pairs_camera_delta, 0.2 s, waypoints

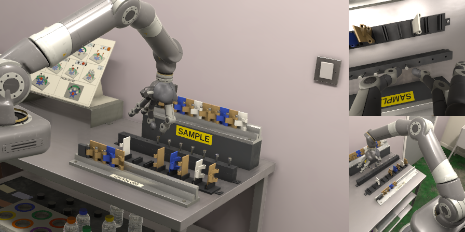R -59 37 2109, -13 93 34, -66 -34 67, 25, tips 0 -25 176, 30 121 160, 0 23 178, -30 122 159. Base. Camera 775, 8 -95 -29

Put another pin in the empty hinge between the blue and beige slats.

position x=+2 y=+20 z=+13 rotation rx=+0.5 ry=-1.8 rz=-0.9 grip=+1 thumb thumb_x=+0 thumb_y=-1 thumb_z=-1 index index_x=+0 index_y=+4 index_z=-3 middle middle_x=+0 middle_y=+0 middle_z=+0 ring ring_x=+0 ring_y=+3 ring_z=-3 | base forward=+0 left=+0 turn_left=+0.0
